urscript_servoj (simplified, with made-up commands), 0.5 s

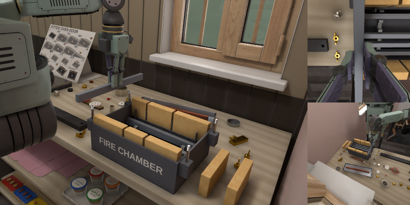R joints -83 113 70 118 60 96 -41, 591 109 208, 0 -1 -100, 0 -100 1, 14. Torso joints 612. Base. Camera 57 -407 463, 76 51 -41, 57 -82 6
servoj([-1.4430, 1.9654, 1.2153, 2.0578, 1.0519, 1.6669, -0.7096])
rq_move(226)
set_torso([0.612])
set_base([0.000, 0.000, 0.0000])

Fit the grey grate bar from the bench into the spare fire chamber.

servoj([-1.2904, 1.9343, 1.1765, 2.0485, 1.0560, 1.7219, -0.4037])
rq_move(255)
set_base([0.000, 0.000, 0.0003])
